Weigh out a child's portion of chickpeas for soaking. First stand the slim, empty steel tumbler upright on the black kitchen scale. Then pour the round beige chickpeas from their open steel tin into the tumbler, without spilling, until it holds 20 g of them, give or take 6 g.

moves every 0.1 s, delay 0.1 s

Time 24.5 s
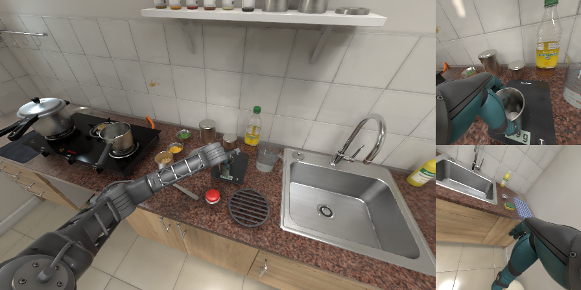C542 R629625178499600499573501568096t515488623i521606624m504606625r487607622e560514122 L511656390533594509528500404059t515490624i521417625m504416625r488423621e421622317 E547542

Lt500501500i500499500m500499500r500499500
Lt500503500i500497500m500497500r500497500
Lt500504500i500495500m500495500r500494500
Lt500515500i500484500m500485500r500483500
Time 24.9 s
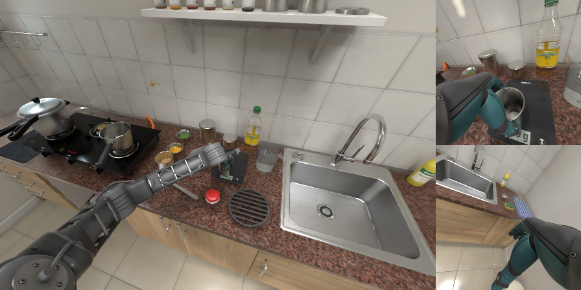C542 R629625178499600499573501568096t515488623i521606624m504606625r487607622e560514122 L511656390533594509528500404065t515493624i521414625m504413625r488420621e421622317 E547542

Lt500515500i500487501m500485500r500479500
Lr500483500
Li499498500r500491500
hold
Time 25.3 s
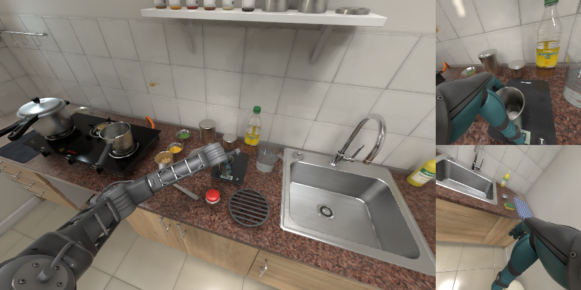C542 R629625178499600499573501568096t515488623i521606624m504606625r487607622e560514122 L511656390533594509528500404094t515508624i521400626m504399625r488399622e421622317 E547542

L500499500t500502499i500496499m500497500r500496500
L500493500
L499485500
L495474501501500499500
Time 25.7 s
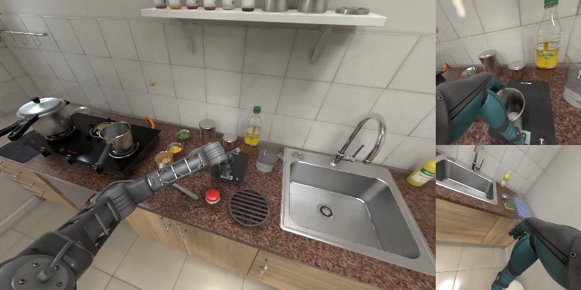C542 R629625178499600499573501568096t515488623i521606624m504606625r487607622e560514122 L510653390533594509528500404096t515510623i521397625m504396625r487396622e421621318 E547542

L489467502501499497500
L474468505503498494500
L460476506504497491500
L451488507504496490500e446481489
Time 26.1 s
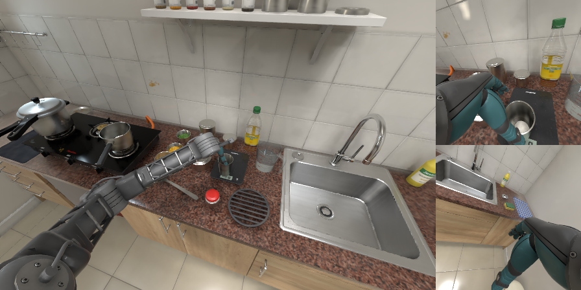C542 R629625178499600499573501568096t515488623i521606624m504606625r487607622e560515122 L501641392540591514530501405096t515510623i521397625m504396625r488396622e410617317 E547542

L451498507504496490500e444473487
L454503508505496489500t500507497i500491496m500492497r500492497e449473484
L457504507505496489500t500508497e461492476
L456505507504496490500i500493496e470511467
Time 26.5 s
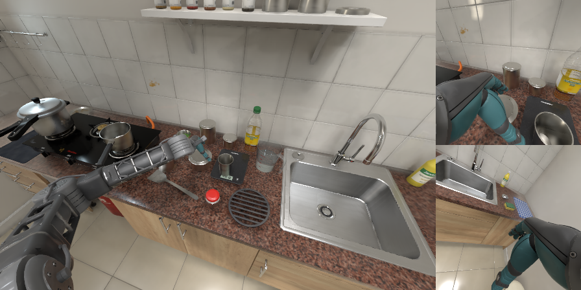C542 R629625178499600500573501568096t515488623i521606624m504606625r487607622e561515122 L482640395552582522536502407096t515515621i521393624m504390623r487390620e390609310 E547542

L450506507504496489500
L445506509505495488500
L442506510506494488500
L442506510506494488500e484516460
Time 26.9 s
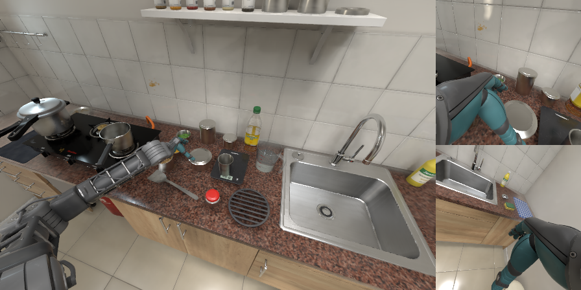C542 R629626178499600500573501568096t515488623i521606624m504606625r487607622e561515122 L461642399564571531542502409096t515518620i521393624m504388622r487388619e380617293 E547542

L444506509506495488500e486510464
L446507509506495488500e489507469
L451509508505495489500e492505476
L459512506504496490500e493502483
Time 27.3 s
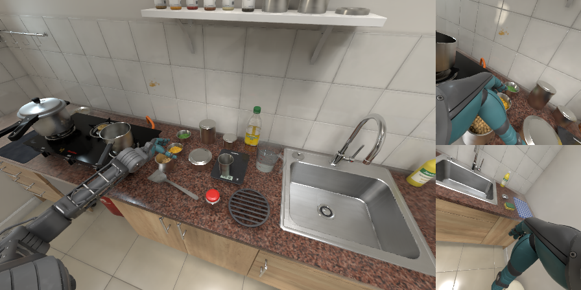C542 R629626178499600499573501568096t515488623i521606624m504606625r487607622e561515122 L439645403572556541549501413096t515518620i521393624m504388622r487388619e375620280 E547542

L473514504503497493500e497502490
L485514503e500503495
L495509501
L499503501500500499500
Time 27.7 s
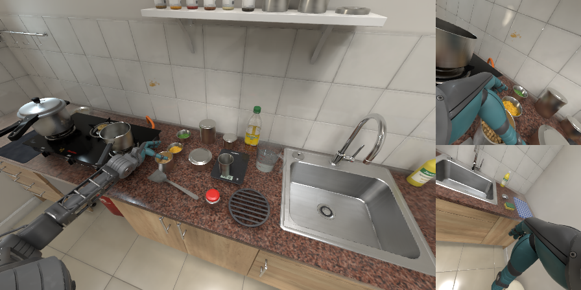C542 R629625178499600499573501568096t515488623i521606624m504606625r487607622e560514122 L431649404574550544551500414096t515518620i521393624m504388622r487388619e374620277 E547542

L500500500
hold
L501499500t500496502i500503501m500506503r500506503
L504494500500500501500t500493503
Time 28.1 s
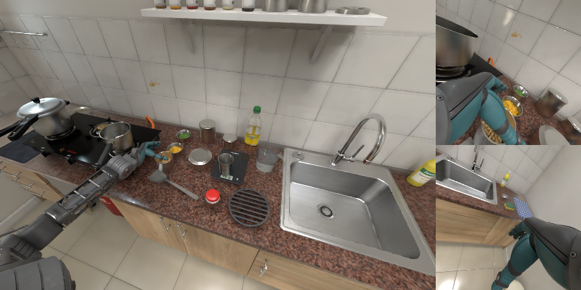C542 R629625178499600499573501568096t515488623i521606624m504606625r487607622e560514122 L431649404575550544551500414096t515518621i521394624m504389623r488389619e374620277 E547542

L509488499499500502500m500506502r500506502
L521486496498502505500i500501501m500501500
L534487494497503508500t500489503i500504501m500502500r500502500
L546490493496504511500t500498501i500499500e508497520
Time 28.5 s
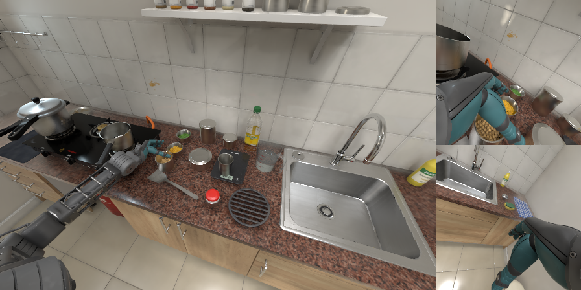C542 R629625178499600499573501568096t515488623i521606624m504606625r487607622e561514122 L439645402572556541549501413096t515510624i521399626m504394625r488395622e376621280 E547542

L553493492495505512500t500491502i500503501m500505501e509493528
L556495491494505513500t500504499i500496499m500501500e511489534
L556496491494505513500t500504499i500497499e514487538
L556494491494505512500e517481542
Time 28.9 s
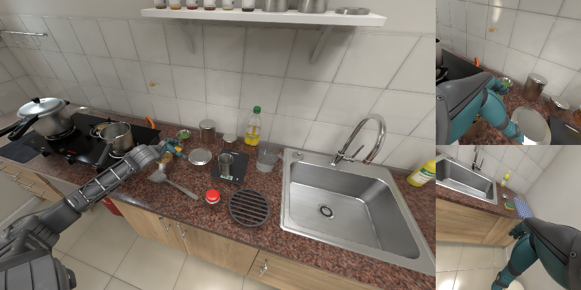C542 R629625178499600499573501568096t515488623i521606624m504606625r487607622e561514123 L461643399563571532543502410096t515508624i521398625m504396625r488395622e381617293 E547542

L556495491494505512500
L552496491495505512500
L548497492495505511500
L546497492495504511500e540508526
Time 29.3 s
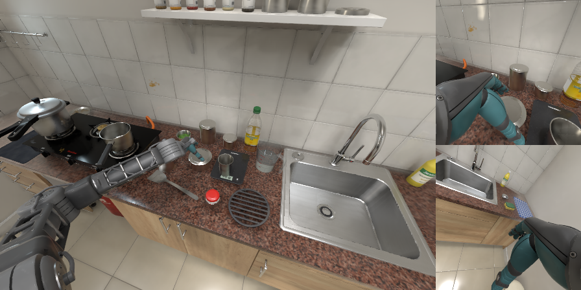C542 R629626178499600499573501568096t515488623i521606624m504606625r487607622e561514123 L482642395552583522536502407096t515510624i521398625m504396625r488395622e391610309 E547542

L549497492494504512500e552522521
L552497491494505511500e557522518
L549495492495505510500e553512517
L539495493497504508500
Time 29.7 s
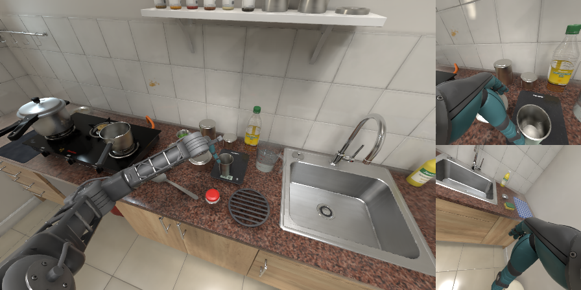C542 R629625178499600499573501568096t515488623i521606624m504606625r487607622e560514123 L502641391539591513530500405096t515510624i521398625m504396625r488395622e412617317 E547542

L528497495498503506500
L517499497498502504500
L508500499
hold
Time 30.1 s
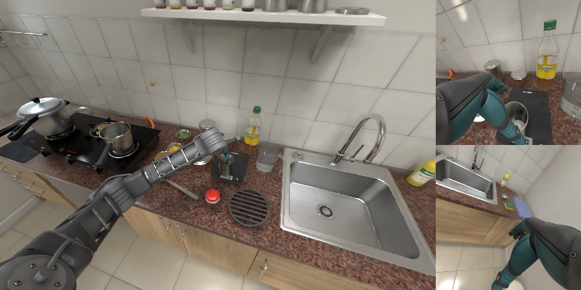C542 R629625178499600499573501568096t515488623i521606624m504606625r487607622e560514122 L510640389533594509527500404096t515510624i521398625m504396625r488395622e422618320 E547542

hold
hold
hold
L500506500
L500512500
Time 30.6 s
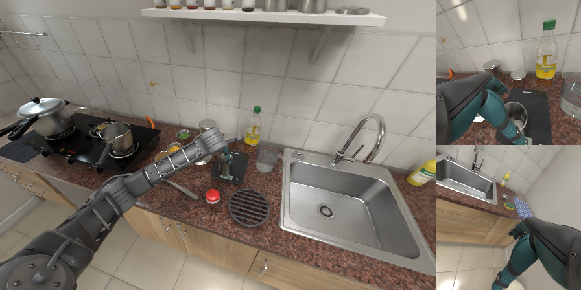C542 R629625178499600499573501568096t515488623i521606624m504606625r487607622e560514122 L510640390533594509527500404096t515510624i521398625m504396625r488395622e422618320 E547542

L500519500
L500522500
L500524500
L500524499
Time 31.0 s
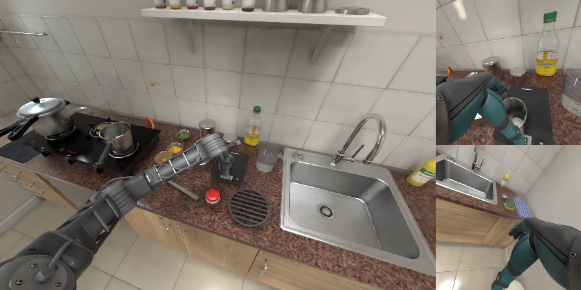C542 R629625178499600499573501568096t515488623i521606624m504606625r487607622e560514122 L510648389533594509527500404096t515510624i521398625m504396625r488395622e421621318 E547542

L500520500
L500515500
L500508500
hold
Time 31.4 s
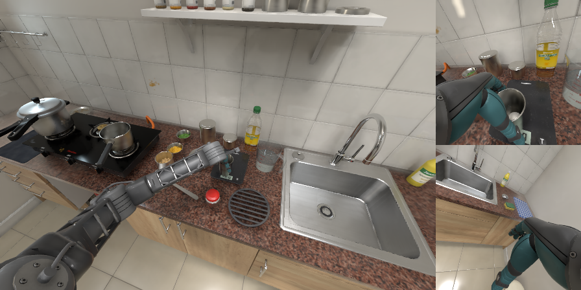C542 R629625178499600499573501568096t515488623i521606624m504606625r487607622e560514122 L510655389533594509527500404096t515510624i521398625m504396625r488395622e421623316 E547542

hold
hold
Lt500488501i500510500m500512500r500512500
L500499501
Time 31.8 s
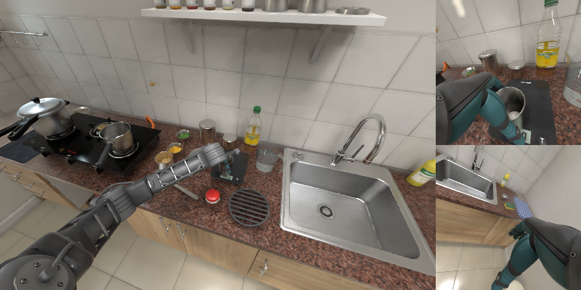C542 R629625178499600499573501568096t515488623i521606624m504606625r487607622e560514122 L510656389533594509527500404094t515508624i521400626m504398625r488398622e421623316 E547542

Lt500488500i500510499m500512500r500511500
Lt500491499i500509499m500512500r500512500
Lt500490500i500511500m500511500r500512500
Lt500495500i500503500m500502500r500507500
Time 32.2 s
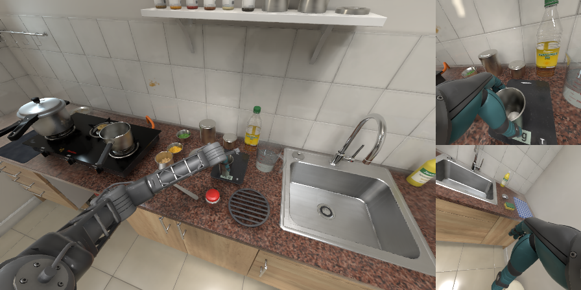C542 R629625178499600499573501568096t515488623i521606624m504606625r487607622e560514122 L510655390533594509527500404066t515494624i521413625m504413625r488413622e421623316 E547542

Lt501484499i500508500m500503500r500504500
Lt502471496i500515499m500507499r500502500
Lt502464492i500522497m500511498
L500500500t502466493
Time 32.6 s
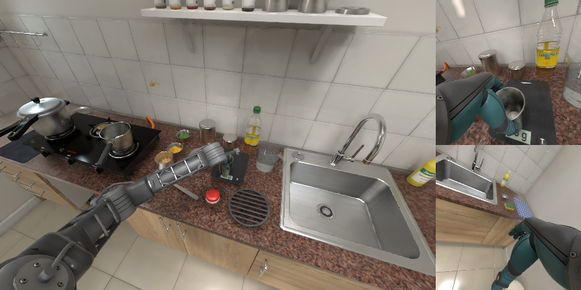C542 R629625178499600499573501568096t515488623i521606624m504606625r487607622e560514122 L510656390533594509527500404059t515489624i521415625m504415625r488419622e421623316 E547542

Li499523497m500513498r500503500
Lt503471494i499520498m500512498
Lt502475496i499517499m501510499
Lt502479497i499514499m501508499
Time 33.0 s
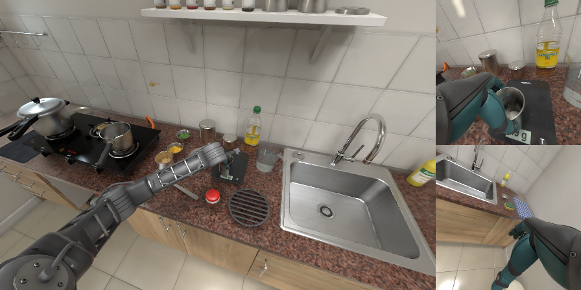C542 R629625178499600499573501568096t515488623i521606624m504606625r487607622e560514122 L510656390533594509527500404058t515489624i521415625m503416625r488421622e421623316 E547542

L500496500t501483498i499512499m501507499
L500491500t501485498i499511499m500507499
L500484500
L500482500i499512499
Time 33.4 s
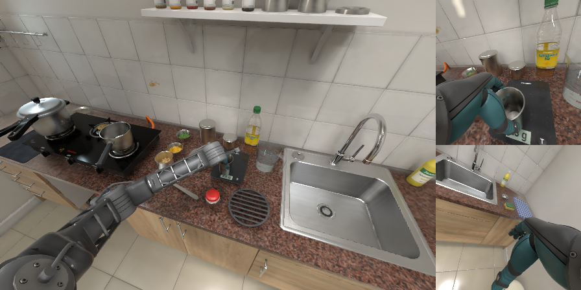C542 R629625178499600499573501568096t515488623i521606624m504606625r487607622e560514122 L510653390533594509527500404059t515490624i521416625m504416625r488422622e421622317 E547542

L500483500t502481498i499513499
L500488500t502480498e500494504
L500493500t502479498
hold
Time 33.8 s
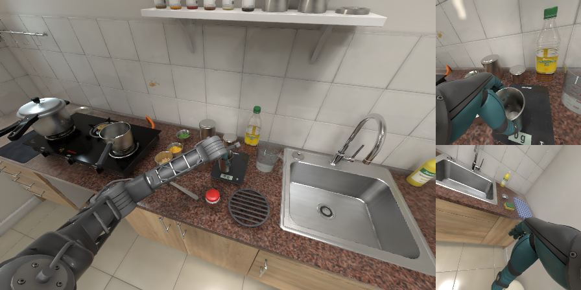C542 R629625178499600499573501568096t515488623i521606624m504606625r487607622e561514122 L510647390533594509527500404059t515490624i521416625m504416625r488422622e421620318 E547542

hold
hold
L504499506
L508499514
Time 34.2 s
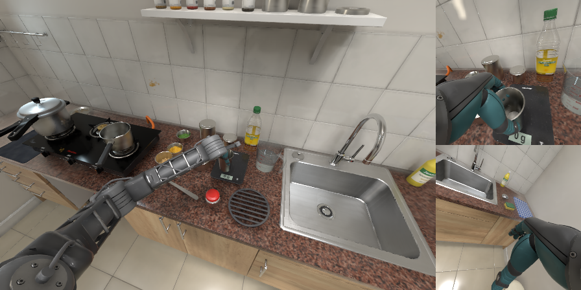C542 R629625178499600499573501568096t515488623i521606624m504606625r487607622e561514122 L511647390533594509527500404059t515490624i521416625m504416625r488422622e422620319 E547542

L513499523
L517500529
L519503533
L518508532
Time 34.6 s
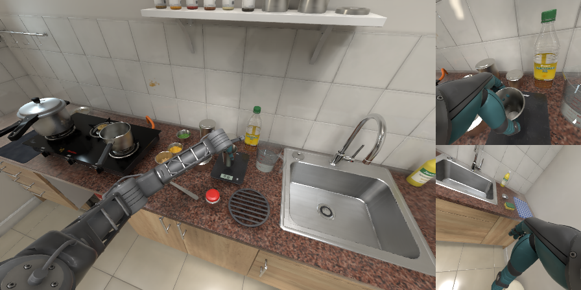C542 R629625178499600499573501568096t515488623i521606624m504606625r487607622e561514122 L517647401533594509527500404059t515490624i521416625m504416625r488422622e434619321 E547542

L512515522
L506521510
L501520502
L500515500
